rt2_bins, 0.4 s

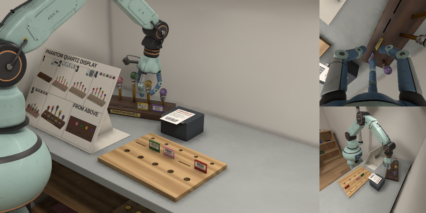R 573 -1 117, -4 17 -99, 96 28 0, 34, tips 0 -25 147, 22 13 146, -21 12 146. Base. Camera -584 -999 683, 72 58 -38, 63 -78 1

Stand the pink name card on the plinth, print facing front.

0 84 68 133 118 126 108 194 128 128 128 128 128 128 128 128 128 128 128 128
